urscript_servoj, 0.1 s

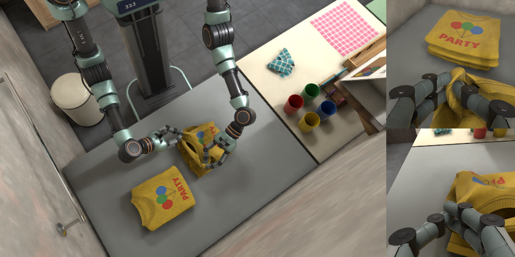R joints 12 5 72 62 -94 -10, 453 -81 91, -11 84 -53, 99 12 0, 0, tips 0 -4 145, 12 -1 146, -12 3 148. L joints 28 -9 48 51 -60 3, 617 -33 91, 30 -78 -54, -93 -36 0, 0, tips 0 10 146, 12 -7 147, -12 -6 148. Torso joints 818. Base. Camera 802 -203 1197, -29 16 -94, 45 89 1
servoj([0.2051, 0.0887, 1.2558, 1.0816, -1.6390, -0.1754]) # right
rq_move(255) # right
set_thumb([0.000, -0.004, 0.145]) # right
set_index([0.012, -0.001, 0.146]) # right
set_middle([-0.012, 0.003, 0.148]) # right
servoj([0.4909, -0.1571, 0.8358, 0.8984, -1.0438, 0.0481]) # left
rq_move(255) # left
set_thumb([0.000, 0.010, 0.146]) # left
set_index([0.012, -0.007, 0.147]) # left
set_middle([-0.012, -0.006, 0.148]) # left
set_torso([0.818])
set_base([0.000, 0.000, 0.0000])

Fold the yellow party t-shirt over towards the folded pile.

servoj([0.2064, 0.0949, 1.2371, 1.0696, -1.6315, -0.1899]) # right
set_thumb([0.000, 0.008, 0.139]) # right
set_index([0.012, -0.009, 0.142]) # right
set_middle([-0.012, -0.010, 0.141]) # right
servoj([0.4951, -0.1670, 0.8016, 0.9015, -1.0054, 0.0370]) # left
set_thumb([0.000, -0.005, 0.140]) # left
set_index([0.012, 0.004, 0.142]) # left
set_middle([-0.012, 0.006, 0.143]) # left
set_base([0.000, 0.000, 0.0004])
